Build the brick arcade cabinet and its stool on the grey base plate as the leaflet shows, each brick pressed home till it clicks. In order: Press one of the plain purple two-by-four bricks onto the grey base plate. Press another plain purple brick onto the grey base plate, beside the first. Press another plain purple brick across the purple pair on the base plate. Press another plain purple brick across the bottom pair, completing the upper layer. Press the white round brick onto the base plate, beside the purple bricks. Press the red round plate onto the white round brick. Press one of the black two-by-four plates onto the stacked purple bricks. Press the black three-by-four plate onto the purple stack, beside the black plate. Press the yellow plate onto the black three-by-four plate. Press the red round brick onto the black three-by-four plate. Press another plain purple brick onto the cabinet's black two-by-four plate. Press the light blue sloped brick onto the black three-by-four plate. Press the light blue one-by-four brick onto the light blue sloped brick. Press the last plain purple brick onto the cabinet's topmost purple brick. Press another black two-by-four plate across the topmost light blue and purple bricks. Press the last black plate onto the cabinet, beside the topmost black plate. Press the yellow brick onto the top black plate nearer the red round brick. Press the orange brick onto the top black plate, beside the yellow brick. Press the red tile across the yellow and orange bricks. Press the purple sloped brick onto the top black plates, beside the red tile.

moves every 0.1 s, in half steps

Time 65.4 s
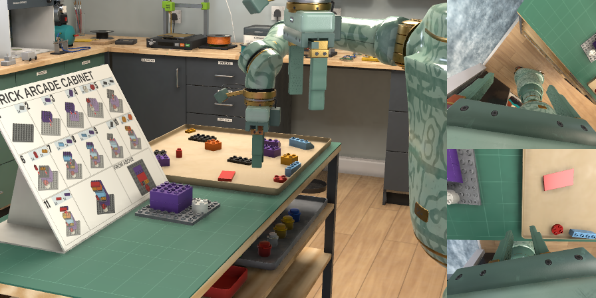C514 R517608636499600499510501600035e545541700 L528550518499600500484500599110e582505470

R558512587501480498500
R551514580501482498500
R541516570501484498500
R531518555501488498500
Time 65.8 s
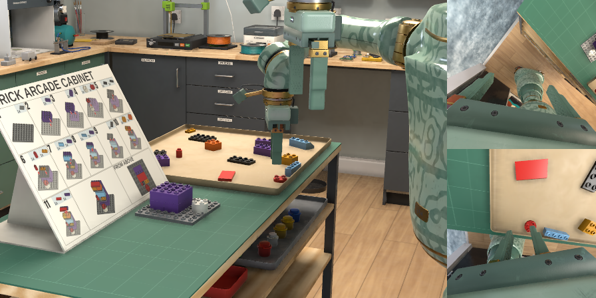C514 R527611652500600499497501600035e562543713 L529550518499600500484500599110e583505470

R523520541503492499500
R514518524
R507512511
R502506504
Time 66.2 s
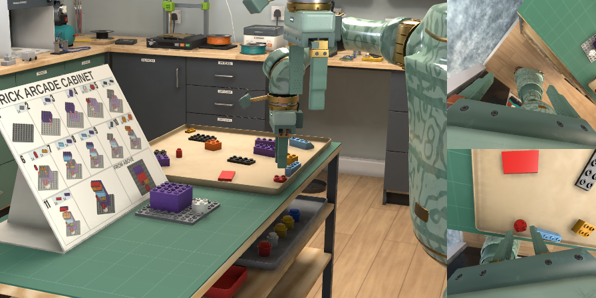C514 R530614656500600500495500600035e568545716 L529550518499600500484500599110e583505470

hold
hold
hold
R501508498
R501518494
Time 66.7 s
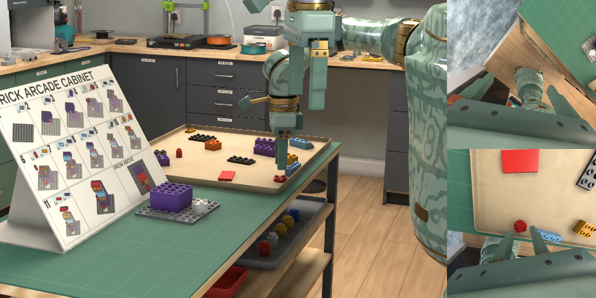C514 R530616656500600501495499600035e567545716 L529550518499600500484500599110e582505470

R502528497
R501530498
R500526500
R500518500
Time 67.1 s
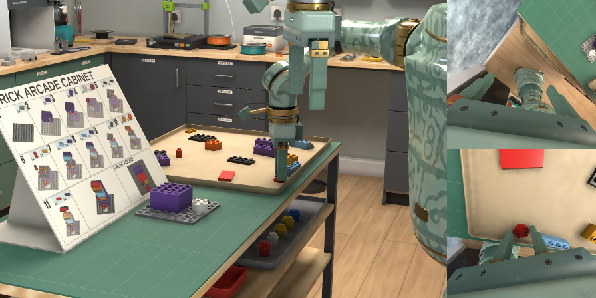C514 R529622656500600501495499600035e565547715 L529550518499600500484500599110e582505470

R502510501
hold
R500500500
R501500498499500502465
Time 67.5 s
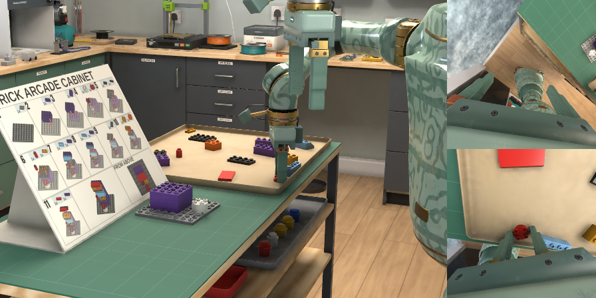C514 R529623656500600501495499600035e565547715 L529550518499600500484500599110e582505470

hold
hold
hold
R500498500
R500490500
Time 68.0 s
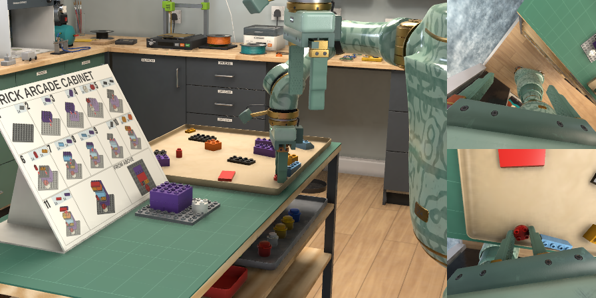C514 R530623656499600500495500600031e566547715 L528550518499600500484500599110e582505470

R500478500
R500460500
R502450501
R502464501
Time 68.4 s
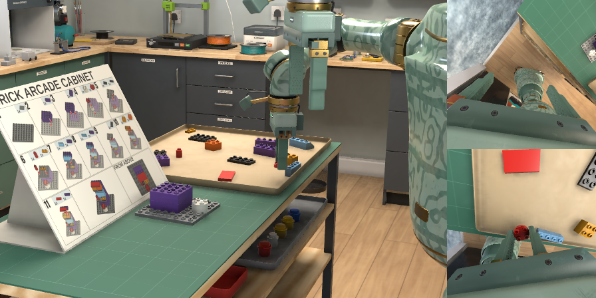C514 R530614656499600500495500600031e567546716 L529550518499600500484500599110e582505470

hold
hold
hold
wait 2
R498490492
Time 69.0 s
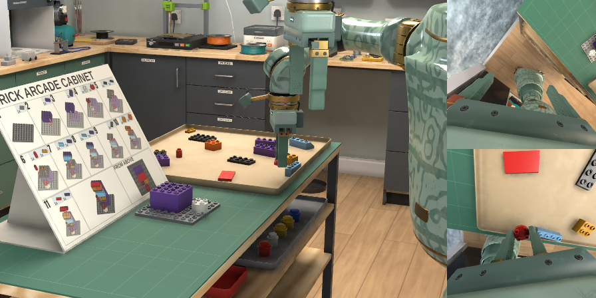C514 R530614656499600500495500600031e568545716 L529550518499600500484500599110e582505470

R490480481501502498500
R480476463501508498500e454482476
R471478446501512498500
R458482429503516499500
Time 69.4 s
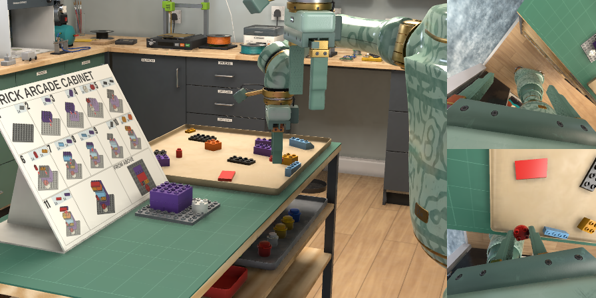C514 R526609648500600501500499600031e559542711 L529550518499600500484500599110e582505470

R449486415503518499500
R443488411503520499500
R438488411502520501500
R434488414502522501500
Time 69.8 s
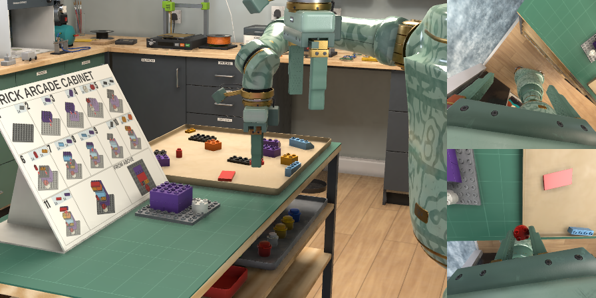C514 R513607630502600503514496599031e540540694 L528550518499600500484500599110e582505470

R432490417503522502500
R430494418503520502500
R430498421502520501500
R433502429502520501500
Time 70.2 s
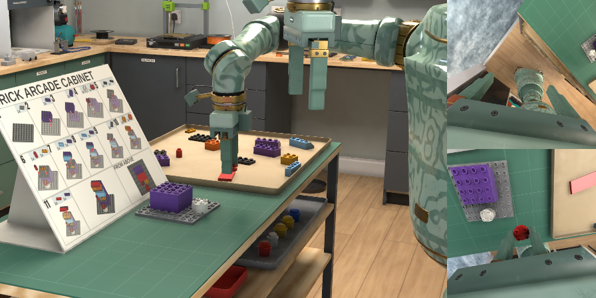C514 R499605613503600506529494595031e528540674 L528550518499600500484500599110e582505470

R437506436503518502500
R449512448503514502500
R462516462501510503500
R476518477
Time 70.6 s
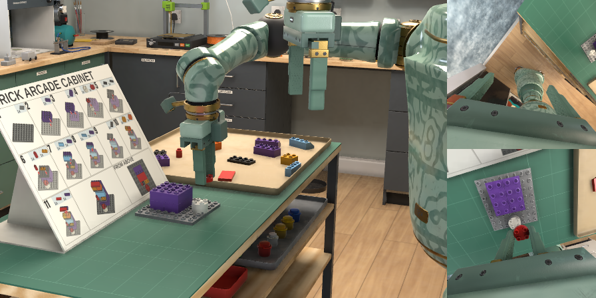C514 R488608601504600507540492591031e524542658 L528550518499600500484500599110e582505470

R489516491499502502500
R497510498
hold
R499500502
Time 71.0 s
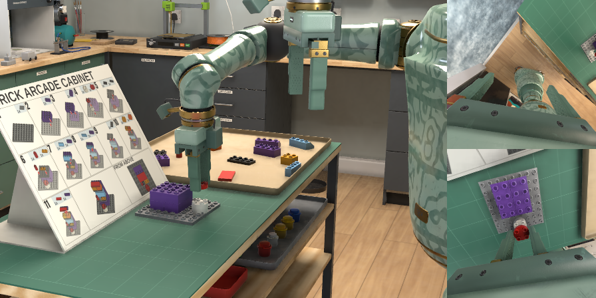C514 R486610599503600507540492591031e523544656 L528550518499600500484500599110e582505470

hold
hold
R502504501
R502510501
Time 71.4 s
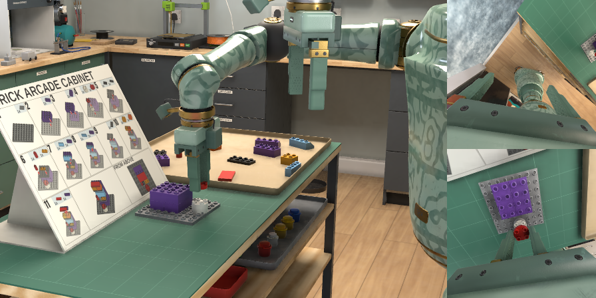C514 R486610600503600507540492591031e523544656 L528550518499600500484500599110e582505470

R502516501
R500518500
R501518498
R501518498
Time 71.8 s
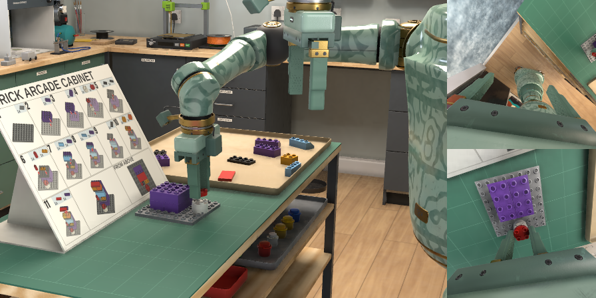C514 R486614600503600507540492591031e523546655 L528550518499600500484500599110e582505470

R502514501
R502508501
R502506501
R501506498
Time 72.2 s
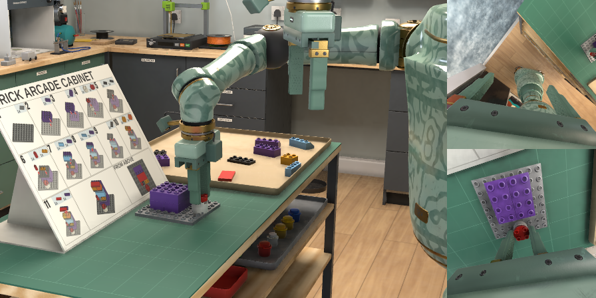C514 R486617600503600507540492591031e523548655 L528550518499600500484500599110e582505470

hold
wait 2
R500506500
R500512500
R500518500
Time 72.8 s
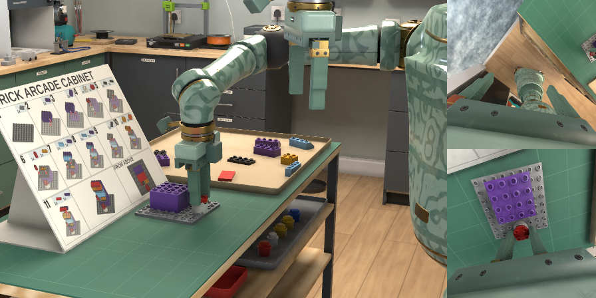C514 R486617599503600507541492591031e523548655 L529550518499600500484500599110e582505470

R500520500
hold
hold
R501510503
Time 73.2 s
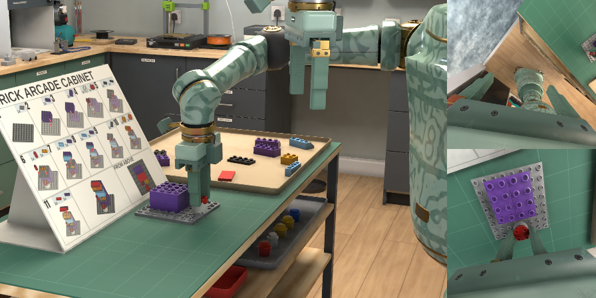C514 R486618599503600507541493591031e523548655 L529550518499600500484500599110e582505470

R501504503
R502502501
hold
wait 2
R500500500500500500510
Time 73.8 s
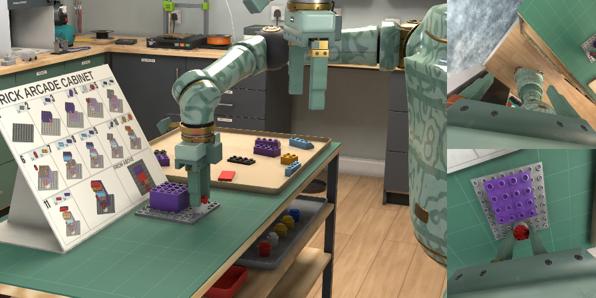C514 R486618599503600507540493591031e523548655 L529550518499600500484500599110e582505470

R500500500500500500507
hold
hold
R502498501
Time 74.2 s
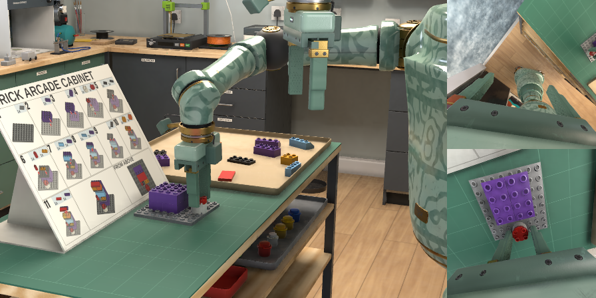C514 R486618599503600507540493591038e523548655 L528550518499600500484500599110e582505470

R502496501
R502494501
hold
hold
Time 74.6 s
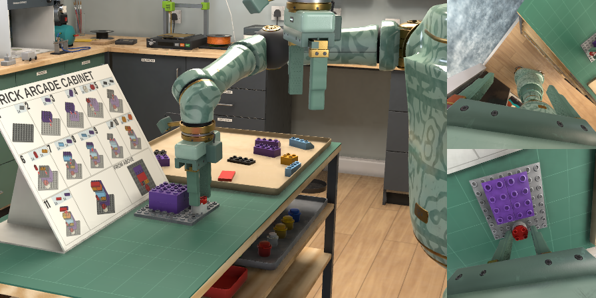C514 R486617600503600507540493591038e523548656 L528550518499600500484500599110e582505470

R500498500500500500462
hold
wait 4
R502504501
R502508501
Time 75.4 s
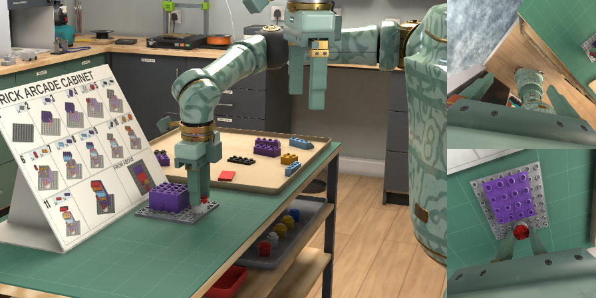C514 R486617600503600507541493591031e523548655 L529550518499600500484500599110e582505470

R502514501501500498500
R502518501
hold
hold
R502510501
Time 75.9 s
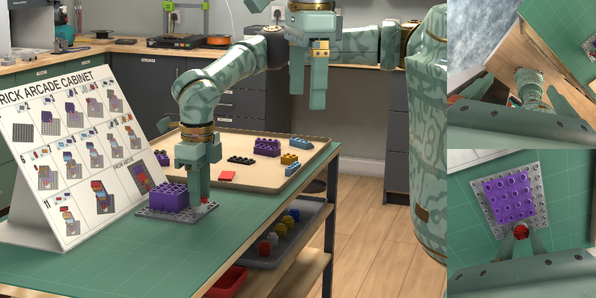C514 R486617600503600507541492591031e523548655 L529550518499600500484500599110e582505470

R502502501
hold
R502500501
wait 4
R502502501
hold
hold
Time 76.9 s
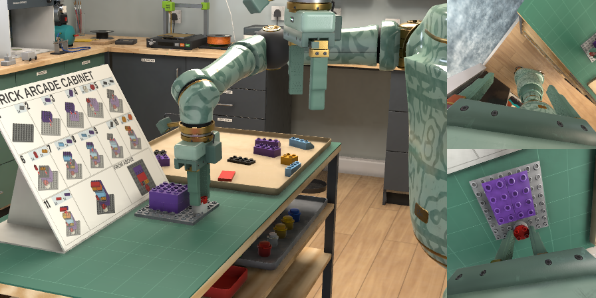C514 R486617600504600507541492591031e523548655 L529550518499600500484500599110e582505470

R502502501500500500510
R502502501500500500507
hold
hold
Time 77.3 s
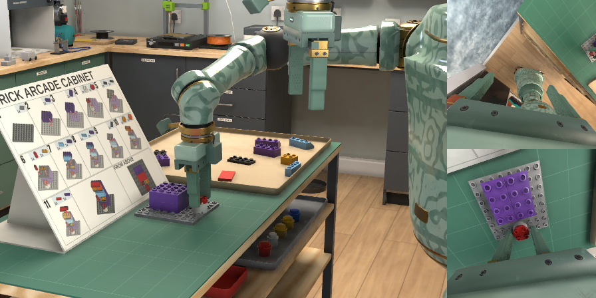C514 R486618600504600507541492591038e523548655 L528550518499600500484500599110e582505470

R500492500
R500480500
R503466502
R507454508
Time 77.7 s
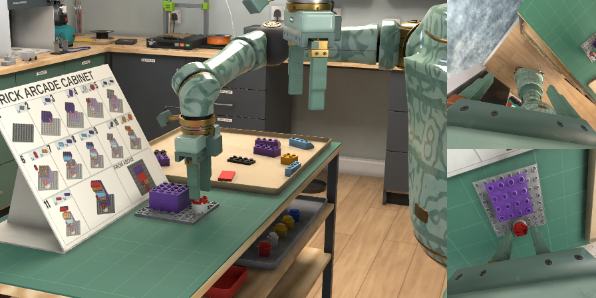C514 R487613600504600507540492591038e523546656 L528550518499600500484500599110e582505470

R519454527500498500500
R538466554500492500500
R549480575501490498540
R551492585501490498500
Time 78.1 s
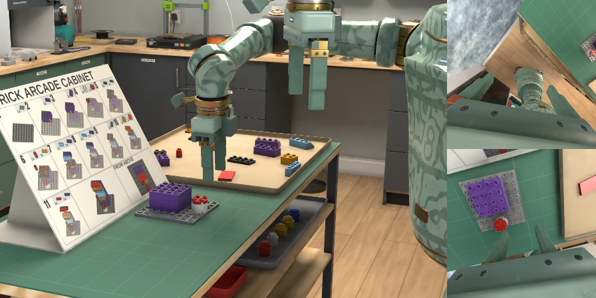C514 R494606612503600507536492593068e526541668 L529550518499600500484500599110e582505470

R541498588501488498500
R532500592501488498500
R515502594501488498500
R494506594501488498500
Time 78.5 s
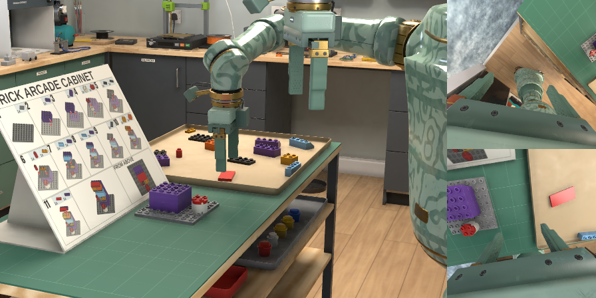C514 R499606631502600507527492596078e534540686 L529550518499600500484500599110e583505470

R478512587501490498500
R464518574500492500500
R464522558500492500500
R467520546500494500500
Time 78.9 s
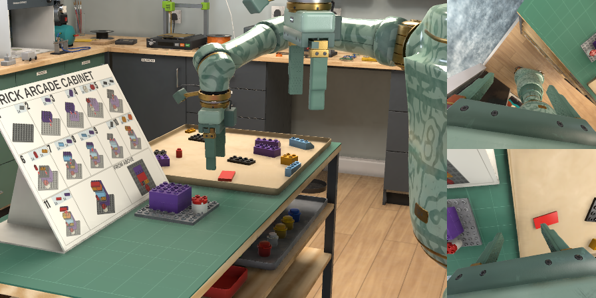C514 R492611646502600507521492598078e539541694 L528550518499600500484500599110e583505470

R474514533502496501500
R483508522502496501500
R490504513
hold
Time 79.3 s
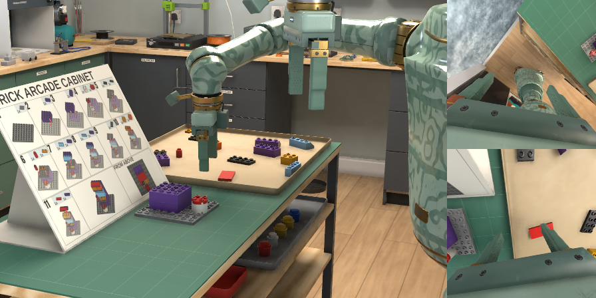C514 R489612650502600508518492598078e540542694 L528550518499600500484500599110e582505470

hold
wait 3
R499498497
hold
hold
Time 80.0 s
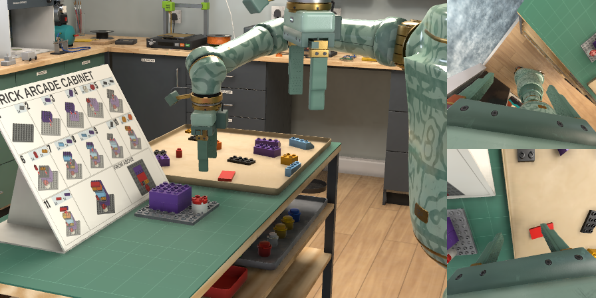C514 R488612650502600508519492598078e539542694 L528550518499600500484500599110e582505470

R502498501
hold
hold
B503494500
B508483500
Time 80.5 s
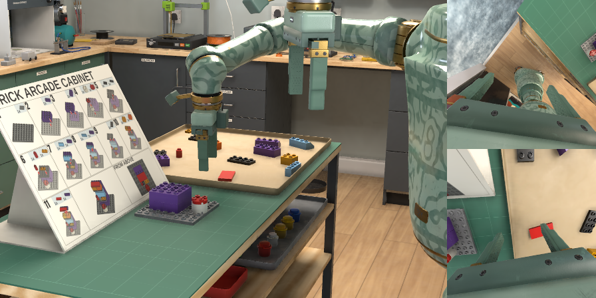C514 R488612651502600508519492598078e539542695 L528550518499600500484500599110e582505471

B513471501
B517461501
B520455501
B521452501
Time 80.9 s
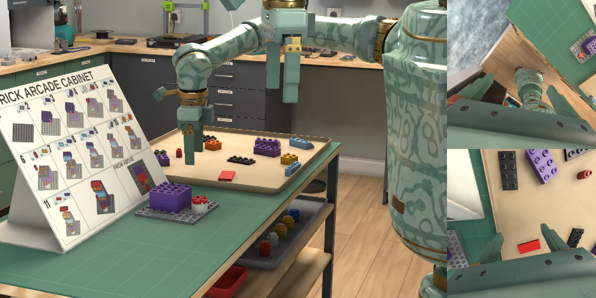C514 R479612665502600508518492598078e529542708 L519550533499600500484500599110e573505485

B521452501
B519456501
B516464501
B512474501
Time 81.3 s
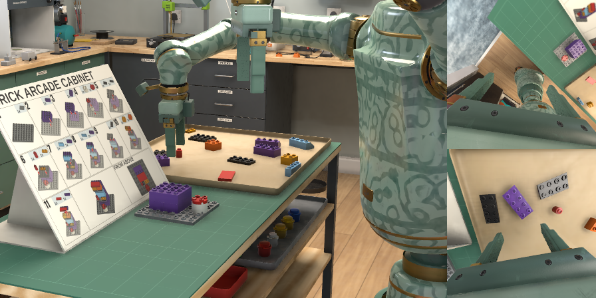C514 R467613682502600508518492598078e518542725 L508550550499600500483500599110e562505501

B507485500
hold
hold
hold
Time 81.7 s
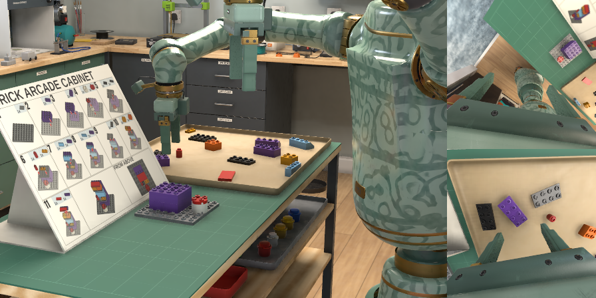C514 R465612684502600508518492598078e516542728 L506550553499600500483500599110e560505505

hold
R502500501
R513496505
R525492512498498499500
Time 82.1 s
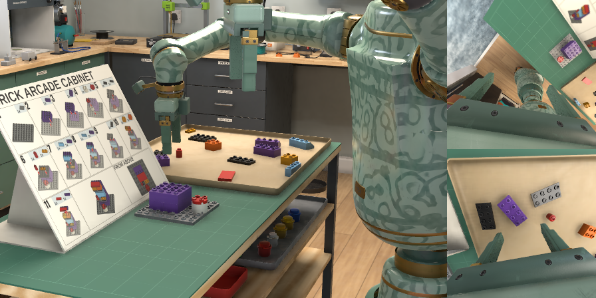C514 R466612685502600508518492598078e517542729 L506551553499600500483500599110e560505505

R538490522497494501500
R540488535496492500500
R511490553496490500500
R473494563495488501500
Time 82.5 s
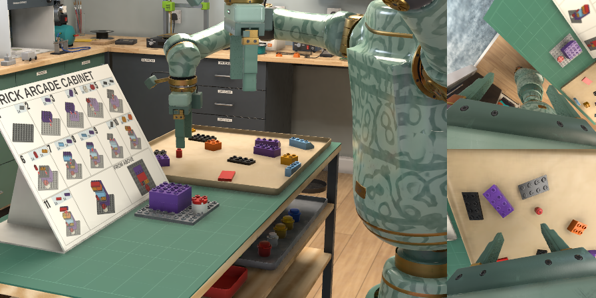C514 R472610692501600505513495599078e524541737 L506550553499600500483500599110e560505505

R444502558493488500500
R436510544496490500500
R443514532497490501500
R455516522497492501500
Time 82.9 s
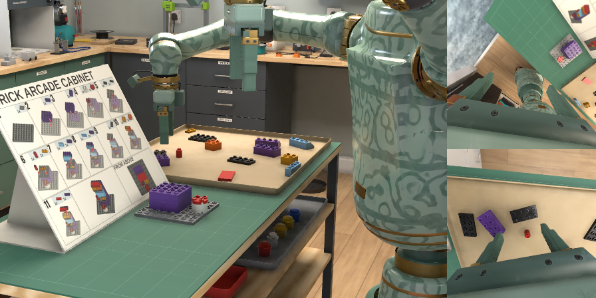C514 R460612702501600501504499600078e522543735 L506550553499600500483500599110e560505505

R471516514
R485514505
R495508501
hold
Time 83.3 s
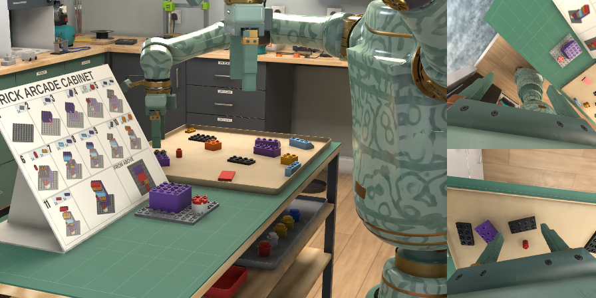C514 R456615704501600500503500600078e520544733 L506550553499600500483500599110e560505505

R500500500499500502500
hold
hold
R502506504
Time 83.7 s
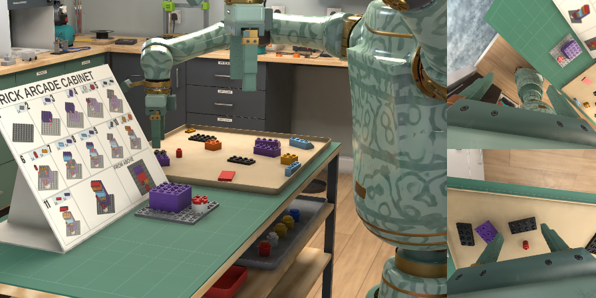C514 R455615704500600500503500600078e520544733 L506550553499600500483500599110e560505505

R501514505499500502500
R501526505
R501530503
R500526500
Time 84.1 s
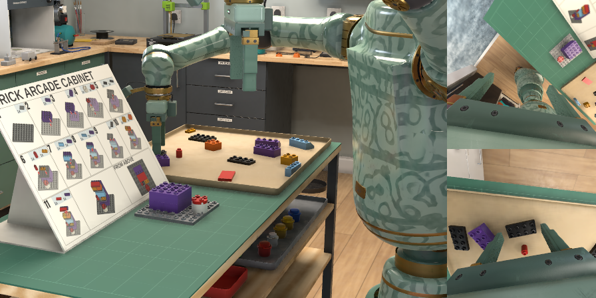C514 R456620705500600499503501600078e520547733 L506550553499600500483500599110e560505505

R501518498
R503510499
R502504501
hold
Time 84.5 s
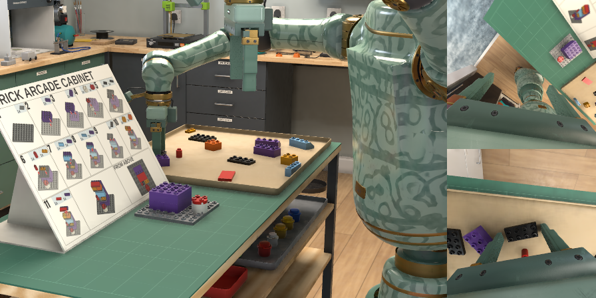C514 R455623705500600499503501600078e520548733 L506550553499600500483500599110e560505505

hold
R501500498500500500460
R500500500500500500460
R500498500500500500460
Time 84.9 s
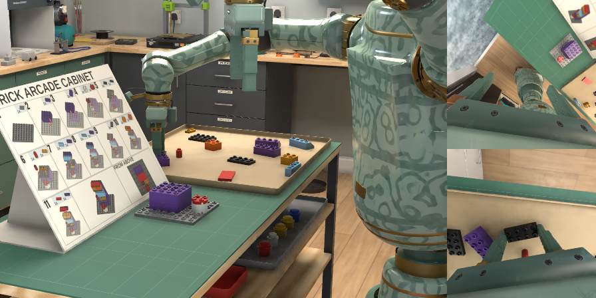C514 R455623705500600499503501600063e520548733 L506550553499600500483500599110e560505505

R502498501500500500490
R502496501500502500490
R502490501500502500490
R500478500
R501460498
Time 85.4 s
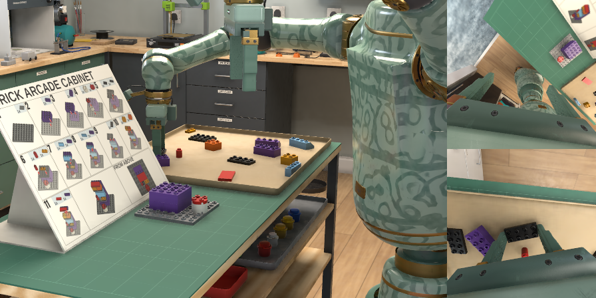C514 R455620705500600499504501600063e520547733 L506550553499600500483500599110e560505505

R503450499
R502464501
hold
hold
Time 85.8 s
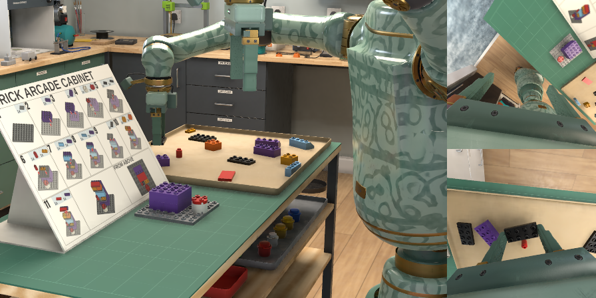C514 R456614705500600499504501600063e521544734 L506550553499600500483500599110e560505505

R500500500
hold
hold
R507490492
R513482482
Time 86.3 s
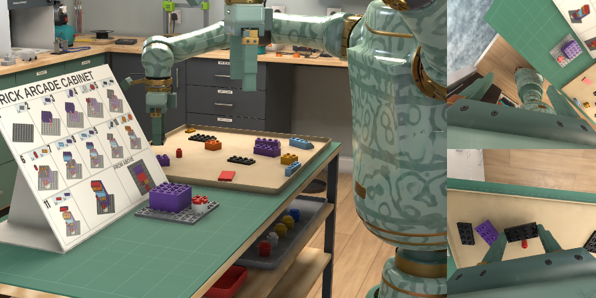C514 R456613704500600499504501600063e521544734 L506550553499600500483500599110e560505505

R523478465500502500500
R533478447500506500500
R544484428500508500500
R552488414500510500500e492488491
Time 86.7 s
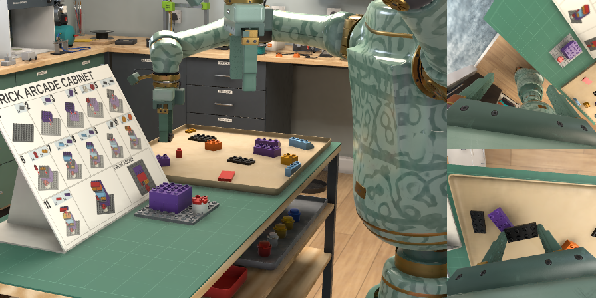C514 R462609694499600500507500600063e521542735 L506550553499600500483500599110e560505505

R551492407500510500500
R549492406498510499500
R547494402499510497500
R542494399499510497500
